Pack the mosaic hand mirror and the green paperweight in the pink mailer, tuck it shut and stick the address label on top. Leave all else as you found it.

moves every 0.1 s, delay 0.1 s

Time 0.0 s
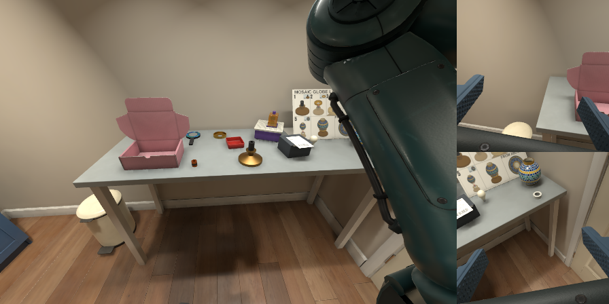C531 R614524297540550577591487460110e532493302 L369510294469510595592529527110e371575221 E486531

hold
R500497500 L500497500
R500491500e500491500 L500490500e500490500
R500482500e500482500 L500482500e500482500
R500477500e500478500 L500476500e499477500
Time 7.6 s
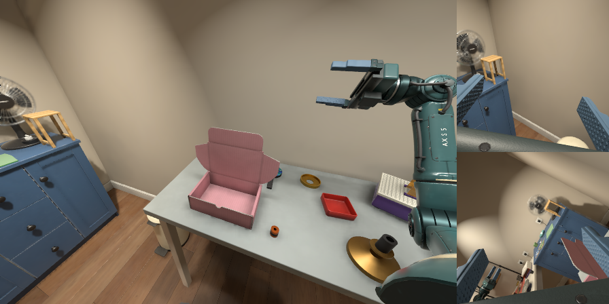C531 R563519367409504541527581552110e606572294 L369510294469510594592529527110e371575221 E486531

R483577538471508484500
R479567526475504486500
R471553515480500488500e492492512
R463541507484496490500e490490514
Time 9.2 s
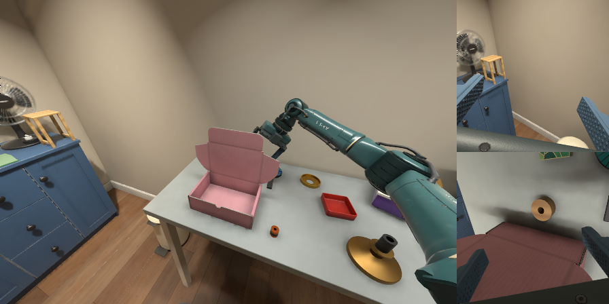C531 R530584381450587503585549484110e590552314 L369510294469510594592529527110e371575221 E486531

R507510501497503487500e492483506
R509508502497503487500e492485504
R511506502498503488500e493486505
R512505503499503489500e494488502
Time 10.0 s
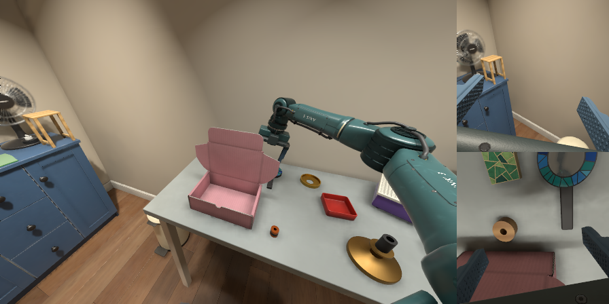C531 R539588383483598500595517473110e584539317 L369510294469510594592529527110e371575221 E486531

R513499503500503492500e495490502
R512498503500503493500e496492501
R511497503500503494500e497492500
R509498502500502495500e498493499
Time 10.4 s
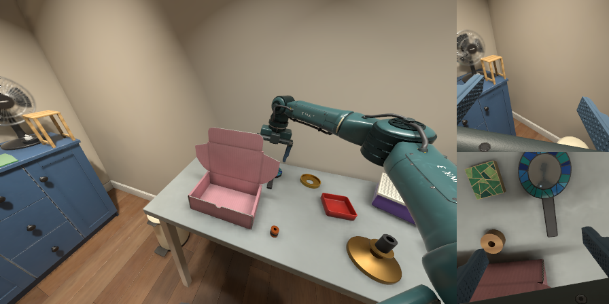C531 R544588384494600500595506468110e582535318 L369510294469510595592529527110e371575221 E486531

R507498502500502496500
R505499501500502497500
R504499501501501498500
R503499500
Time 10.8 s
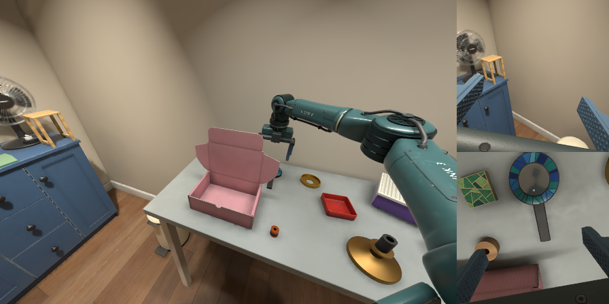C531 R547587385499600500594501465110e581533318 L369510294469510595592529527110e371576221 E486531

R501499500500500499500
hold
hold
hold
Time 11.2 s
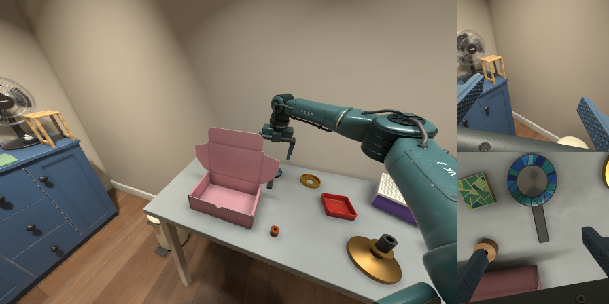C531 R548587385501600501594500465110e581533318 L369510294469510594592529527110e372575221 E486531

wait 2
R500505500500500500460
R500512500500500500460
R501521500500500501460
R500528500500500501460
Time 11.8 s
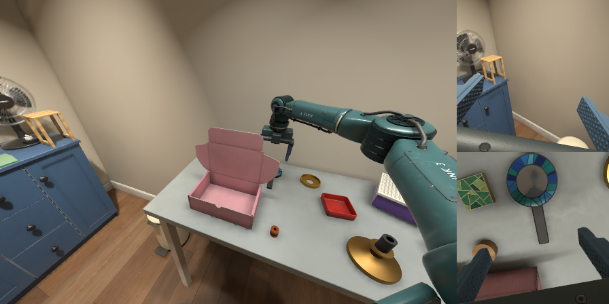C531 R548589385501600501594500465097e581534318 L369510294469510595592529527110e371576221 E486531

R500532500500500500460
R500533500
R500533500
R500530500
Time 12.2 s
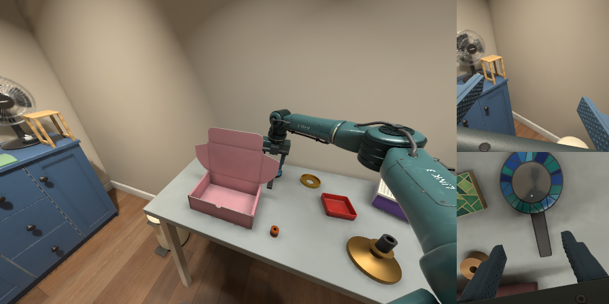C531 R548602385500600501594500465061e581540318 L369510294469510595592529527110e371575221 E486531

R499523500
R500515500
R500507500
hold
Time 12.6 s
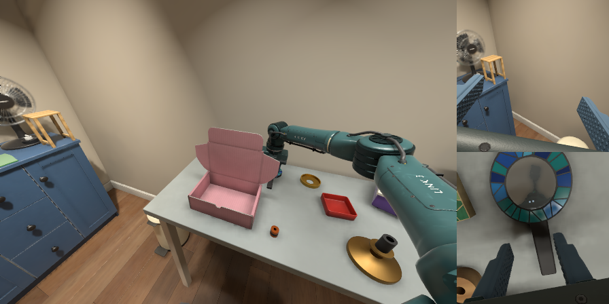C531 R548612385500600501594500466048e581544319 L369510294469510595592529527110e371575221 E486531

hold
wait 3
R501499500
hold
hold
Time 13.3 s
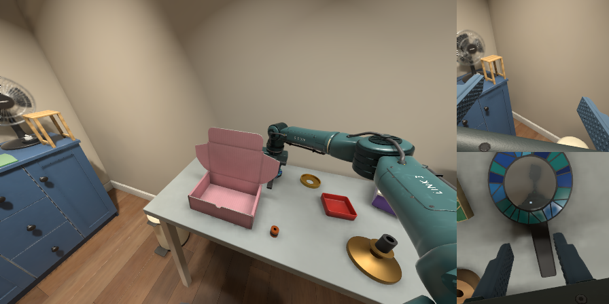C531 R548613385500600501594500466048e581545318 L369510294469510595592529527110e371575221 E486531

hold
R500501500
R501503500500501501500
R502505501
R503505501
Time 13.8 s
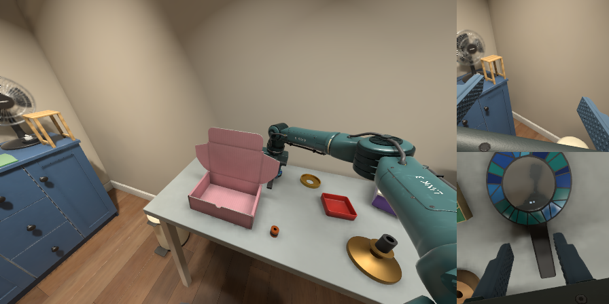C531 R549613385500600501594501465048e581545318 L369510294469510595592529527110e371575221 E486531

R502504500
R503504500
R503505500500501500500
R503505501
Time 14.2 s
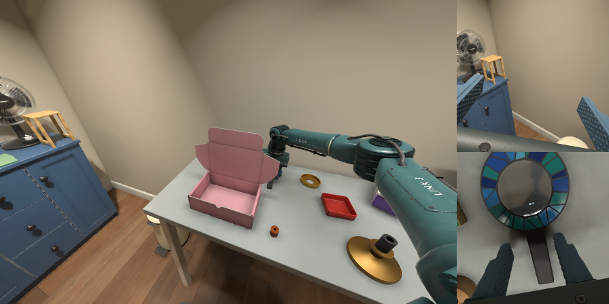C531 R550615385500600501594501465048e581546318 L369510294469510595592529527110e371576221 E486531

R502505500
R501504500
R502504500
R501503500
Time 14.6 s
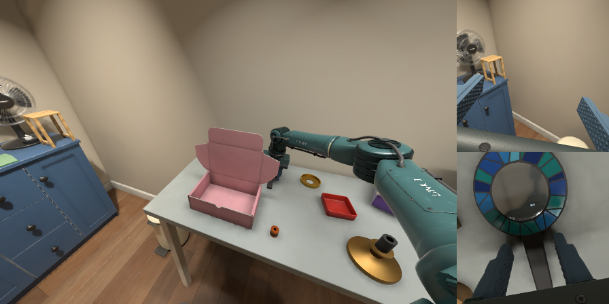C531 R551617385500600501593501464048e581547318 L369510294469510595592529527110e371575221 E486531

R500503500
R500503501
R500503501
R500502500
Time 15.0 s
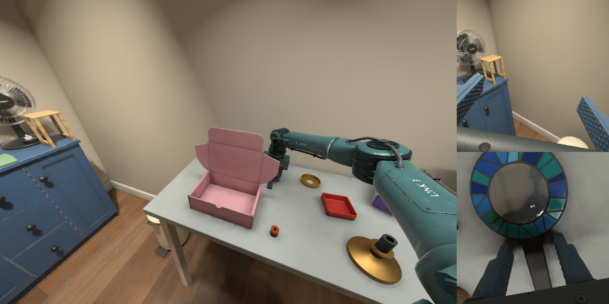C531 R551619385500600501593501464048e581547318 L369510294469510595592529527110e371575221 E486531

R500502500
R500503500
R500500500
hold
hold
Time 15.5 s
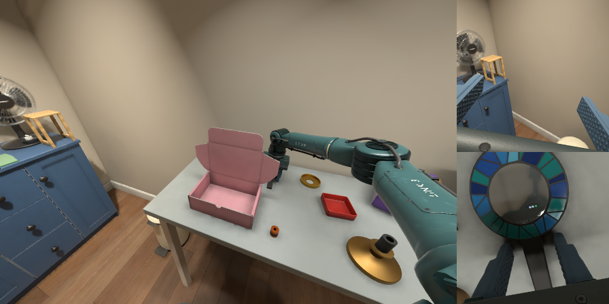C531 R551619385500600501593501464048e581548318 L369510294469510594592529527110e371576221 E486531

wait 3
R500499499
hold
R500499500
R500499500
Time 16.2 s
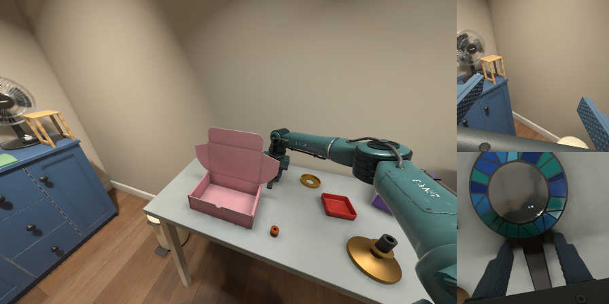C531 R551619385500600501593501464048e581548318 L369510294469510595592529527110e371575221 E486531

hold
hold
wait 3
R499501501
hold
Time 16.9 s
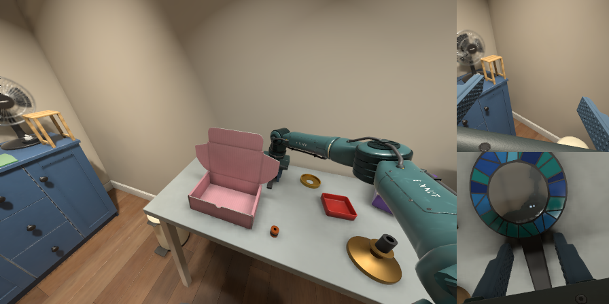C531 R551618385500600501593501464048e581547318 L369510294469510595592529527110e371575221 E486531

hold
hold
R500500500500501500460
R500500500500501500460
R500500500500500500460
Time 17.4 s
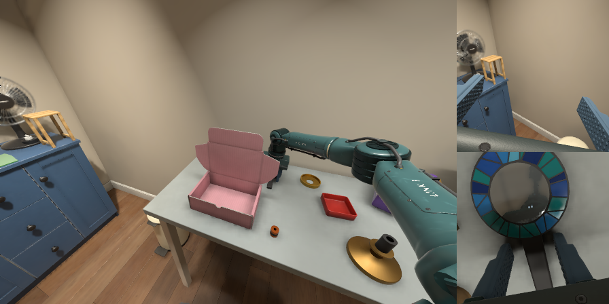C531 R551619385500600501593501463047e581548318 L369510294469510595592529527110e371575221 E486531

R500500500500499500462
hold
hold
hold
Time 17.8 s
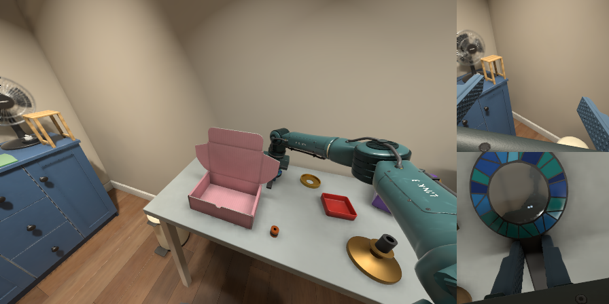C531 R551619385500600501593501464022e581548318 L369510294469510595592529527110e371576221 E486531

hold
R500496500
R500490500
R501479500
R501470499
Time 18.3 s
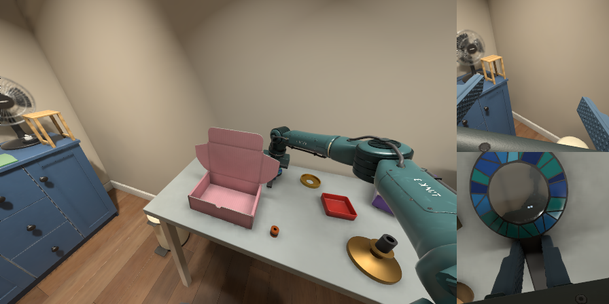C531 R551616385500600501593501464022e581547318 L369510294469510595592529527110e371576221 E486531

R503466494500498499500
R508467486500495499500
R514476474500491500500
R520485464500488500500
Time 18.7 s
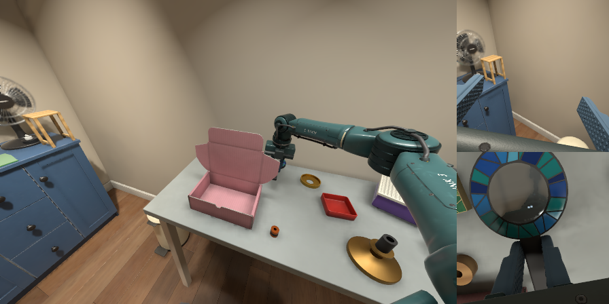C531 R553602381500600501595500469022e587541316 L369510294469510595592529527110e372575221 E486531

R523492458499486500500
R524494455499485500500
R521494453500485500500
R515493452500485500500
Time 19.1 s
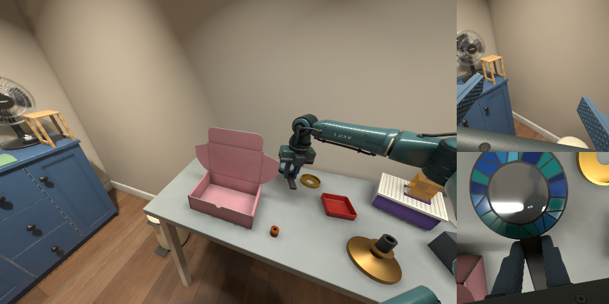C531 R562599363500600501599500489022e604539304 L369510294469510595592529527110e371576221 E486531

R508493450499484500500
R502493449499484499500
R496492449500484500500
R491492450499485500500
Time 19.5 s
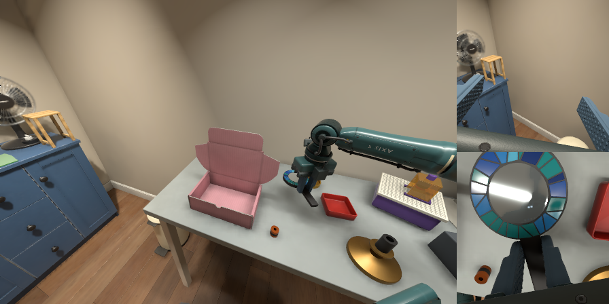C531 R565596341500600501599500512022e617540290 L369510294469510595592529527110e371576221 E486531

R483492454499485500500
R474492460499484500500e501495498
R465492470499484500500e490491515
R457492481499484500500e481489529
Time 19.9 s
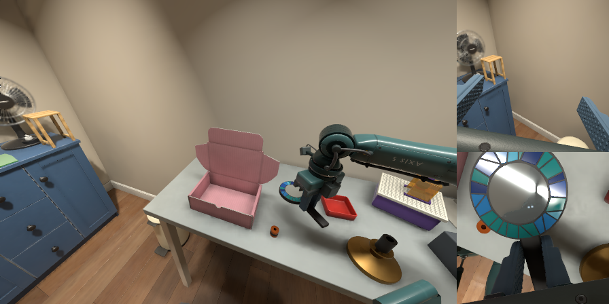C531 R556592323500600501594500535022e621540284 L369510294469510594592529527110e371576221 E486531

R453493494500485500500e471488538
R451493505500485501500
R451494514500485501500
R452496519500484500500
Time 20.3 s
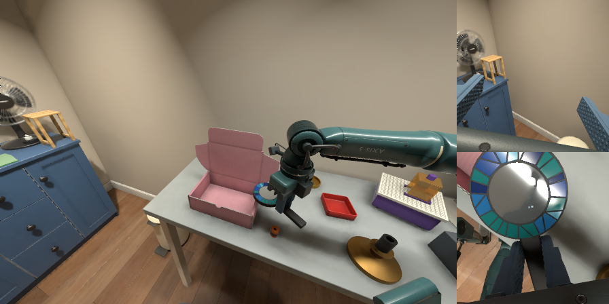C531 R536589322500600500583500555022e609534299 L369510294469510594592529527110e371575221 E486531

R453498523500484500500
R455499524500485501500
R457500525501486501500
R461501524501487501500e461498518
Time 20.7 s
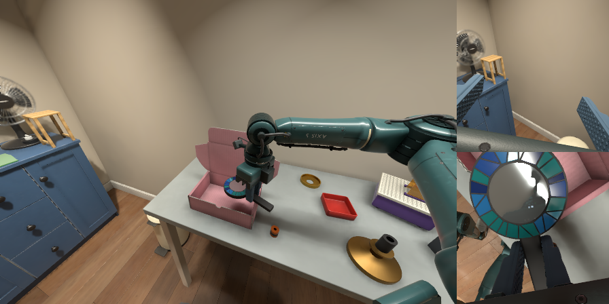C531 R516588332500600499569500573022e590532313 L369510294469510594592529527110e371575221 E486531

R470501519501490501500e470498512
R481501513501493501500e480499507
R492500507
R498500503500499500500
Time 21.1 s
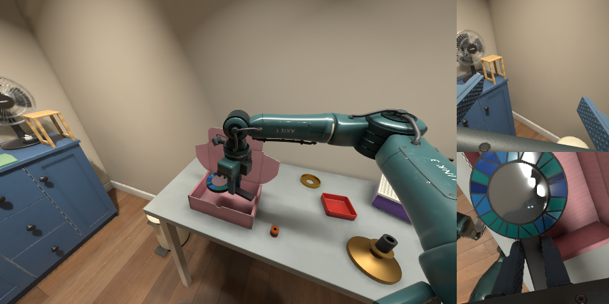C531 R504588339500600500558500581022e577532319 L369510294469510594592529527110e371575221 E486531

hold
hold
R498504504
R495510508
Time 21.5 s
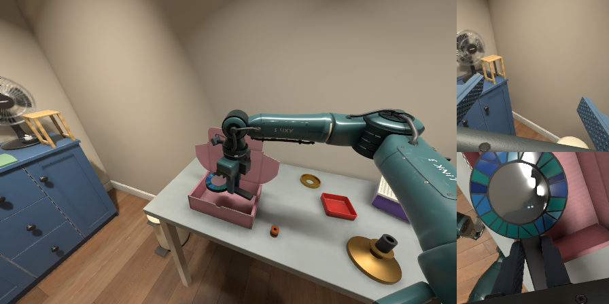C531 R504589340500600500558500582022e576532319 L369510294469510595592529527110e371576221 E486531

R492519513
R490527516
R493533514500499501500
R496534509
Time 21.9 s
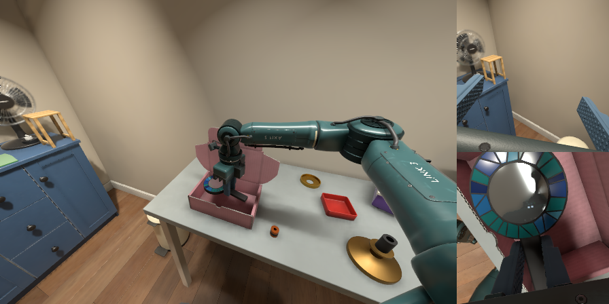C531 R501598345500600500558500582022e571536321 L369510294469510594592529527110e371576221 E486531

R499533505
R500531503
R500525502
R500518501
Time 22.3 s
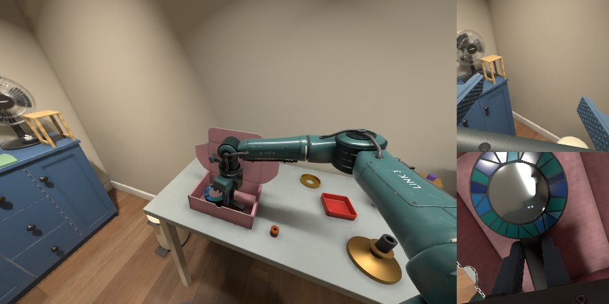C531 R501612348500600500557500582022e569543322 L369510294469510594592529527110e371576221 E486531

R500512500
R500508500
R500504500
R500503500
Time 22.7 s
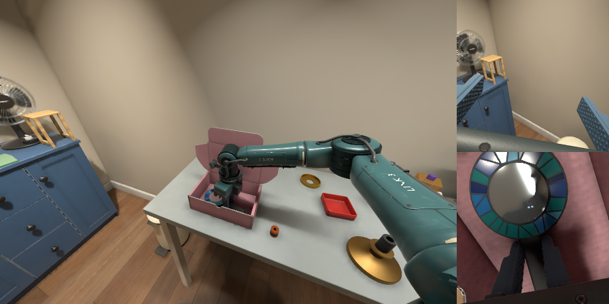C531 R501617348500600500557500582022e569546322 L369510294469510594592529527110e371576221 E486531

hold
hold
hold
R500500500500500500515
hold
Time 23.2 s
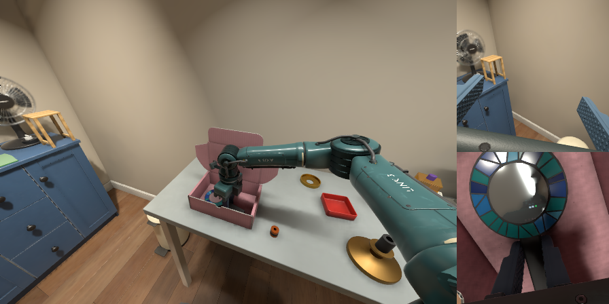C531 R501618348500600500557500582022e569546322 L369510294469510594592529527110e371576221 E486531

hold
hold
R501498500
R501495500
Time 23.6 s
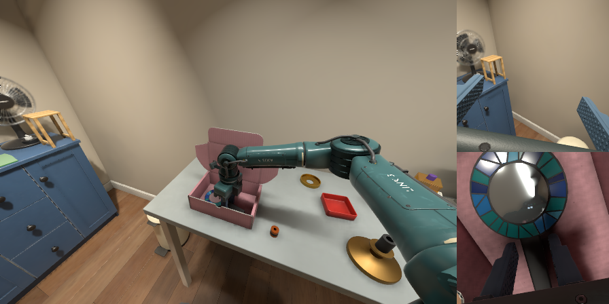C531 R501618348500600500557500582037e568546322 L369510294469510595592529527110e371576221 E486531

R500490500
R500484500
R500476500
R500469500
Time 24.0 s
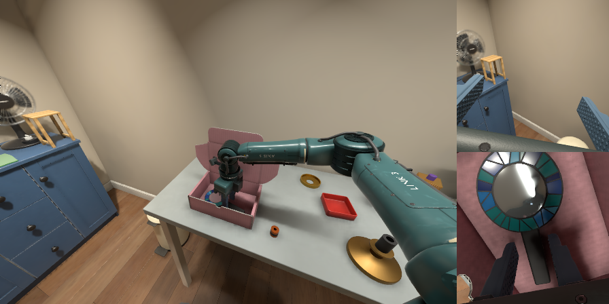C531 R501613348500600500557500582037e569545322 L369510294469510595592529527110e371576221 E486531

R500465500e502481499
R501464500e503479498
R501469500
R500478500
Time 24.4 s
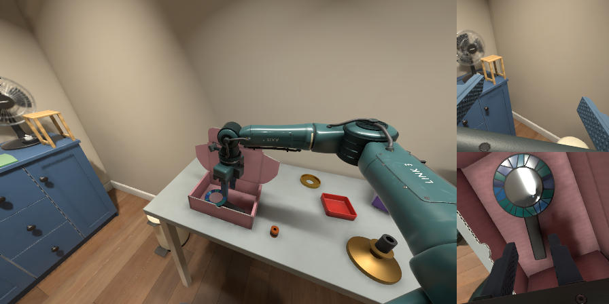C531 R501597348499600500557500582037e570537321 L369510294469510595592529527110e372576221 E486531

R500487500
hold
hold
hold
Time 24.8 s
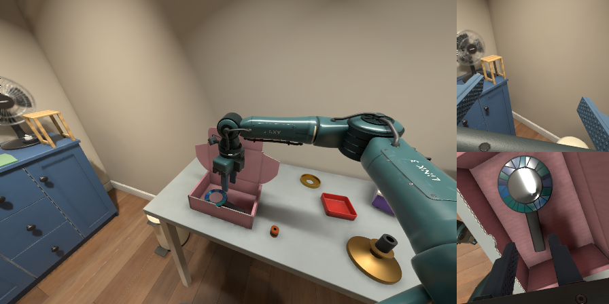C531 R501593348499600500557501582037e571534321 L369510294469510595592529527110e371575221 E486531

R505499495501500501540
R513498489502499502540
R525496481503498504540
R534494476503497506532
R541493475503496507500
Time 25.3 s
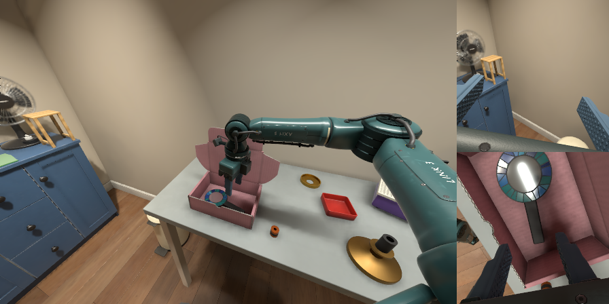C531 R506592343496600502556500583057e579534318 L369510294469510595592529527110e372575221 E486531

R545494478503496507500
R549497484503496507500
R551498490504496507500
R550498501504496506500
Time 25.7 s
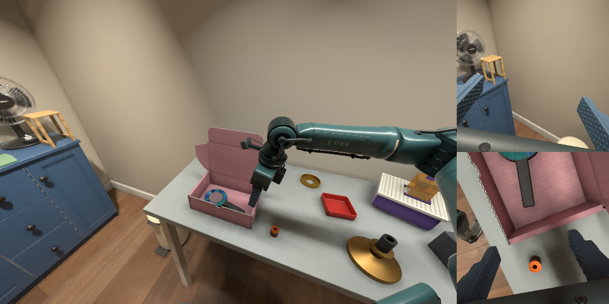C531 R525590334485599507551501586080e604536304 L369510294469510595592529527110e371576221 E486531

R547499512503496506500
R543499525503496507500
R538498535504496507500
R531497542504496507500
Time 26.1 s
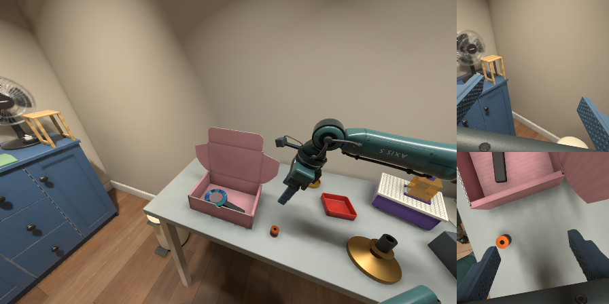C531 R546589338474596511545502589080e619541287 L369510294469510595592529527110e371576221 E486531

R525497547504496507500e497499504
R522497550504496507500e493497511
R521497551504496506500
R519497549504497506500
